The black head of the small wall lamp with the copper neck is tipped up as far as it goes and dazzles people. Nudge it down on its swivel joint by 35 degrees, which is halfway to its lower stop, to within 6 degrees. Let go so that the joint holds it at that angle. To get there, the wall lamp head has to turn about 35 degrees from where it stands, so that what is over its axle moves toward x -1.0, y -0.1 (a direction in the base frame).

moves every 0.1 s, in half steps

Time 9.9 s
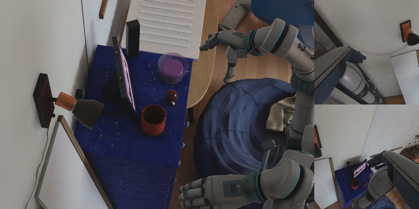C558 R556777452471594484452500588093t515490622i521603619m504605623r487605619l472601598e629802459 L544777362477595521597520515093t515510622i521397619m504395623r487394619l472398598e590812312

hold
R491502498502498501500
R479506490507494504500
R464514486510488506500
R452518480514484509500
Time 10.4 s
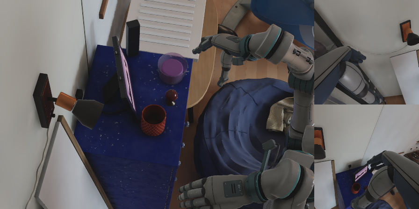C558 R551779449469594488446493584093t515490622i521603619m504605623r487605619l472602598e628803462 L545777362477595521597520515093t515510622i521397619m504395623r487394619l472398598e590812312

R443520476517482510500
R438522473517480512500e468516530
R434526472520478514500e467520532
R434526474520478514500e470520530
R434528474520478514500e469520526
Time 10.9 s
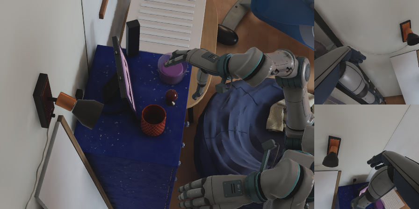C558 R533785442459591498433472568093t515490622i521603619m504605623r487605619l472602598e619808469 L544777362477595521597520515093t515510622i521397619m504395623r487394619l472398598e590812312

R435528476520480514500e469522524
R435530478520480514500e470524521
R433532477520478514500e470524521
R435534478520478514500e471526523
R436536480520478514500
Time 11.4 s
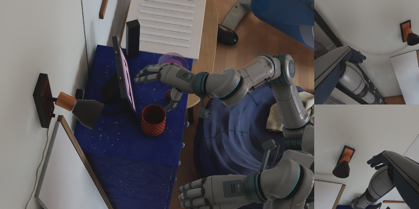C558 R515794436448585505426451546093t515490622i521603619m504605623r487605619l472602598e610814474 L544777362477595521597520515093t515510622i521397619m504395623r487394619l472398598e590812312

R437540484520478514500
R439542484520478514500
R441542487520480514500
R444544490518480514500e475534524
R453544493515482513500e477536526
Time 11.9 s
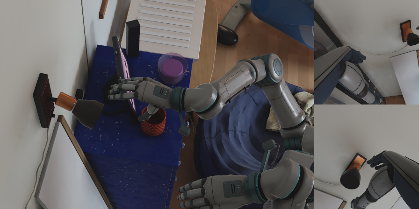C558 R498806432436576509426436520093t515490622i521603619m504605623r487605619l472602598e603822480 L544777362477595521597520515093t515510622i521397619m504395623r487394619l472398598e590812312

R464540496512484509500
R475532500510488506500
R484524500507492504500
R490514500505494503500
hold
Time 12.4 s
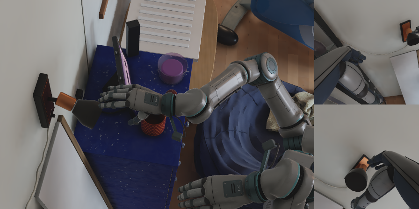C558 R492812432432572508428431508093t515490622i521603619m504605623r487605619l472602598e601827484 L545777362477595521597520515093t515510622i521397619m504395623r487394619l472398598e590812312

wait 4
R500498500
hold
hold
R500502500
R496512499500500502500
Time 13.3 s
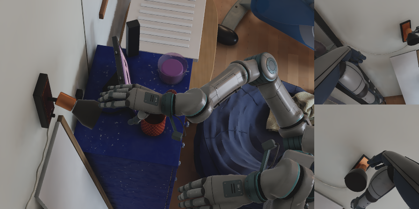C558 R492812432432572508428431509093t515490622i521603619m504605623r487605619l472602598e601827484 L544777362477595521597520515093t515510622i521397619m504395623r487394619l472398598e590812312

R493522497
R492528500
R490528502
R490524502
R492520502
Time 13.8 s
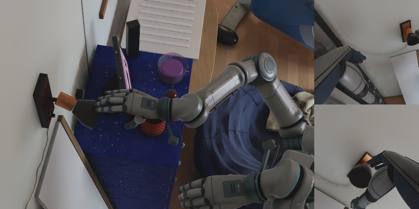C558 R490819432431572508429431508093t515490622i521603619m504605623r487605619l472602598e600829485 L544777362477595521597520515093t515510622i521397619m504395623r487394619l472398598e590812312

R498518500
R502518500e497510507
R504520499e498510509
R502524500e497508507
R498526500m500495501
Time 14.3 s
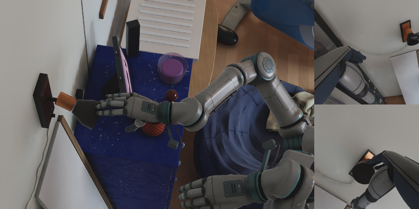C558 R491823432430571508429430508093t515490622i521604619m504611621r487605619l472602598e600831487 L545777362477595521597520515093t515510622i521397619m504395623r487394619l472398598e590812312

R494528501m500493502
R492528502m500492502
R492528502m500491502
R490530502m500491502
R488530503m500491502
